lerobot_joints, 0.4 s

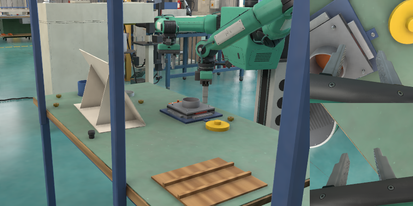R joints 88 42 -88 126 -92 91 1, 445 -139 921, 1 0 -100, 99 -12 1, 42. L joints -42 121 22 129 94 -58 34, 421 342 873, -1 -1 -100, 36 93 -1, 52. Torso joints 575. Base. Camera 965 1669 1262, -23 -93 -28, -97 24 1
{"right_j1.pos": 88.0, "right_j2.pos": 42.3, "right_j3.pos": -88.3, "right_j4.pos": 126.1, "right_j5.pos": -91.7, "right_j6.pos": 91.2, "right_j7.pos": 0.8, "right_grip.pos": 38, "left_j1.pos": -42.0, "left_j2.pos": 120.5, "left_j3.pos": 22.1, "left_j4.pos": 129.4, "left_j5.pos": 94.3, "left_j6.pos": -57.6, "left_j7.pos": 33.7, "left_grip.pos": 47, "t1.pos": 574.9, "forward.pos": 0.0, "left.pos": 0.0, "turn_left.pos": 0.0}

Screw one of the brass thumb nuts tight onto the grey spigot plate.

{"right_j1.pos": 88.0, "right_j2.pos": 42.2, "right_j3.pos": -88.3, "right_j4.pos": 126.2, "right_j5.pos": -91.7, "right_j6.pos": 91.2, "right_j7.pos": 0.9, "right_grip.pos": 38, "left_j1.pos": -41.9, "left_j2.pos": 120.4, "left_j3.pos": 22.0, "left_j4.pos": 129.5, "left_j5.pos": 94.2, "left_j6.pos": -57.6, "left_j7.pos": 33.7, "left_grip.pos": 47, "t1.pos": 574.9, "forward.pos": 67.6, "left.pos": -61.6, "turn_left.pos": 14.4}
